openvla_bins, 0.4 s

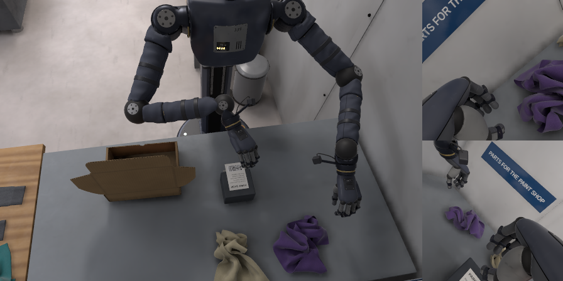R 139 68 1109, 15 74 66, 50 52 -69, 26, tips 15 26 124, 21 67 125, 4 67 125, -13 68 121, -28 70 109. L 451 240 1094, 1 70 71, -6 -71 70, 25, tips 15 -28 124, 21 -68 125, 4 -69 125, -12 -67 122, -28 -69 109. Base. Camera 1196, 3 -49 -87

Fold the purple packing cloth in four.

128 128 128 128 128 128 69 128 128 128 128 128 128 128 128 128 128 128 128 128 128 128 110 138 149 153 120 123 47 128 129 129 128 128 128 128 128 128 128 128 128 128 128 128 128 128 128
